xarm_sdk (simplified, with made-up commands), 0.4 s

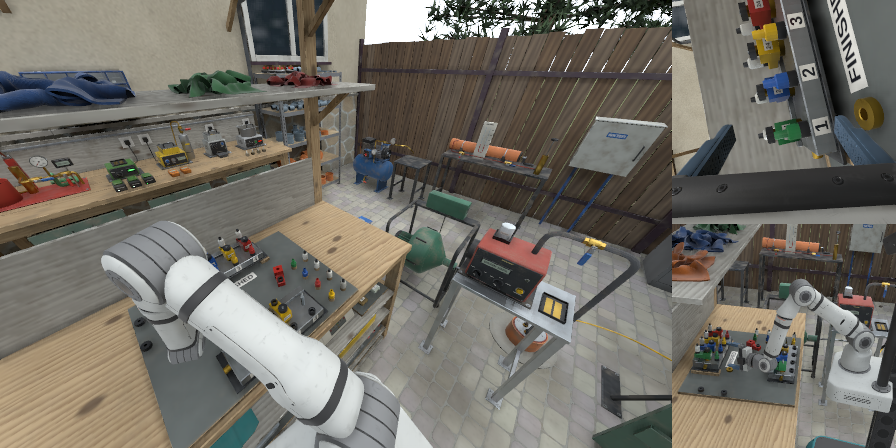R 661 169 110, 95 -28 -15, -12 12 -99, 105. Base. Camera -5 98 728, 65 -49 -58, -60 -80 0
arm.set_servo_cartesian([660.8, 169.1, 110.1, -98.6, 4.9, -106.9])
arm.set_gripper_position(808)
base.move(0.0, 0.0, 0.0)

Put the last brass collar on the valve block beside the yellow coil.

arm.set_servo_cartesian([661.4, 174.6, 111.0, -113.7, 17.7, -95.3])
arm.set_gripper_position(395)
base.move(0.2, 0.0, 0.0)
